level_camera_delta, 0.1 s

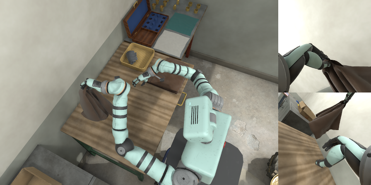R -62 1126 710, -40 90 -14, -85 -43 -31, 43, tips 12 11 104, 18 68 105, 3 67 105. L -315 841 527, -70 70 12, 69 71 -12, 0, tips 11 -30 105, 18 -41 105, 4 -44 107. Base. Camera 2148, -4 86 50, 100 5 0

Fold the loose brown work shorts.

R497503474499509502501t500500500 L501496501501495500499t506465480i497523487m500514491
